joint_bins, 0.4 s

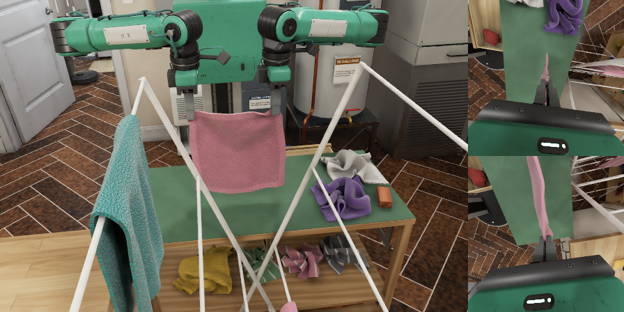R joints 103 28 -89 86 100 -98 -30, 637 -118 1131, 0 -1 -100, 100 -2 0, 3. L joints 98 25 -84 84 -83 101 149, 639 97 1128, 0 0 -100, 100 -2 0, 4. Torso joints 651. Base. Camera 1498 -81 1531, -85 7 -53, 10 99 -4

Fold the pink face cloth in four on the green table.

122 133 127 138 123 133 133 0 121 132 125 137 123 121 132 0 128 128 128 128
